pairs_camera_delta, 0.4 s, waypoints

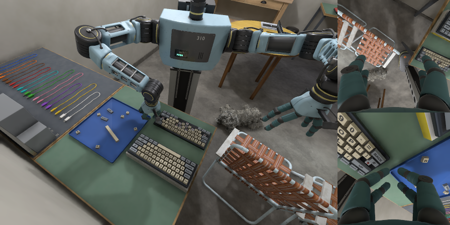R -98 10 785, -16 44 88, -90 31 -31, 15, tips 18 -15 131, 19 16 131, -19 16 131, -19 -16 131. L 392 44 501, -6 64 77, -99 -14 4, 112, tips 19 66 131, 19 -66 131, -19 -66 131, -19 66 131. Base. Camera 688, 6 -64 -77

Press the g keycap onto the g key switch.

R: position x=-127 y=-25 z=+21 rotation rx=-1.0 ry=+15.1 rz=+18.5 grip=-1 thumb thumb_x=+0 thumb_y=+0 thumb_z=+0 index index_x=+0 index_y=-1 index_z=+0 middle middle_x=+0 middle_y=-1 middle_z=+0 ring ring_x=+0 ring_y=+1 ring_z=+0 | L: position x=-1 y=+0 z=+0 rotation rx=+0.0 ry=+0.1 rz=-0.1
